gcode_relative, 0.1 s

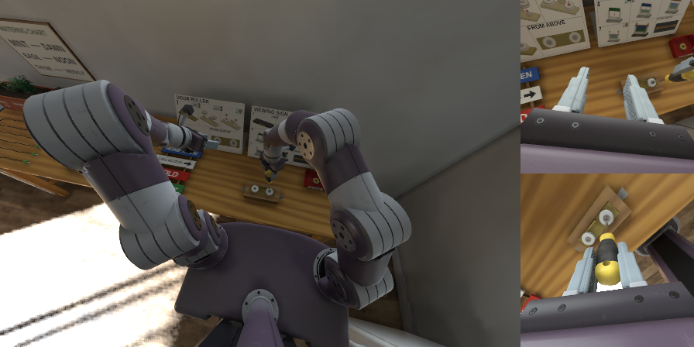R 403 50 230, -2 0 -100, -62 -78 1, 31. L 412 297 375, 61 -27 -75, -41 -91 0, 50. Base. Camera 9 16 884, 51 10 -86, 20 -98 0

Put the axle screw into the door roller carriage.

T1 G91 G1 X0.0 Y-0.6 Z-2.9 A0.5 B0.2 C2.5 S21.5
